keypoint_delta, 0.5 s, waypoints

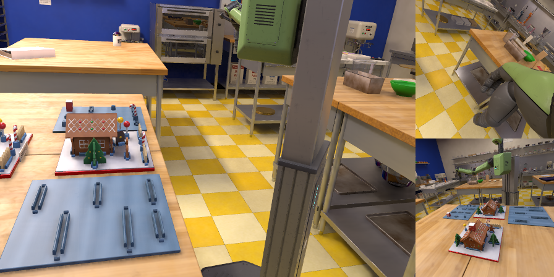R 197 219 1907, 0 100 0, 75 0 66, 46, tips 15 16 125, 24 77 126, 6 78 126, -10 40 66. Base. Camera 471, 3 36 93, 100 -8 0

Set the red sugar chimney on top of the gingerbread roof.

R503497498496501497503501503t500500500r500500500 B499500563
